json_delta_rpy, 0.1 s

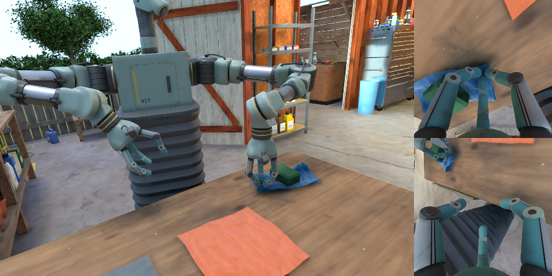R 366 -42 140, 2 59 -80, -2 -80 -59, 70, tips 0 -43 147, 38 22 147, -37 21 147. L 419 283 35, 0 -1 -100, 18 -98 1, 9, tips 0 13 146, 11 -6 146, -11 -6 146. Camera 1052 -10 428, -93 19 -33, 22 97 -8

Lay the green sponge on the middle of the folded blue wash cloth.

{"left": {"position": {"x": -0.2, "y": 0.0, "z": -0.5}, "grip": 0.07}}
